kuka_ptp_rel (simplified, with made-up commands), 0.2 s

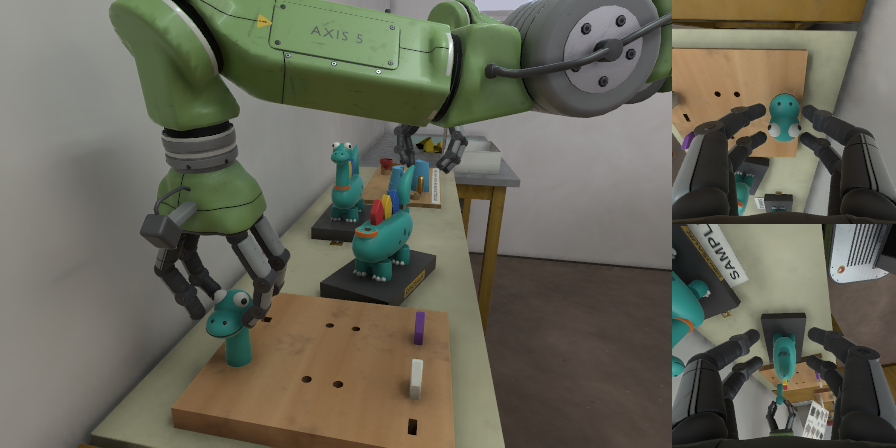R joints -13 -13 79 47 151 132 -23, 507 -17 153, 4 34 -94, -99 11 0, 53, tips 18 -34 146, 18 35 147, -18 35 147, -18 -35 147. L joints 31 38 20 40 54 -127 -151, 584 452 81, 3 -16 -99, 98 22 -1, 40, tips 18 28 147, 18 -28 147, -18 -29 146, -18 28 146. Torso joints 766. Base. Camera 318 756 299, 41 -85 -33, -90 -44 1

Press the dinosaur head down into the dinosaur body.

R: PTP_REL {A1 -5.05, A2 5.54, A3 2.21, A4 -6.96, A5 -10.30, A6 4.95, A7 -0.26}
R: GRIP(44.1)
R: SET_thumb({thumb_x 0.0, thumb_y 3.0, thumb_z 0.0})
R: SET_index({index_x 0.0, index_y -2.8, index_z 0.0})
R: SET_middle({middle_x 0.0, middle_y -2.8, middle_z 0.0})
R: SET_ring({ring_x 0.0, ring_y 2.8, ring_z 0.0})
L: PTP_REL {A1 -0.04, A2 0.19, A3 -1.18, A4 -0.08, A5 -1.08, A6 1.70, A7 -1.17}
L: GRIP(26.9)
L: SET_thumb({thumb_x 0.0, thumb_y -4.0, thumb_z 0.7})
L: SET_index({index_x 0.0, index_y 1.9, index_z 0.8})
L: SET_middle({middle_x 0.0, middle_y 1.7, middle_z 0.8})
L: SET_ring({ring_x 0.0, ring_y -1.9, ring_z 0.8})
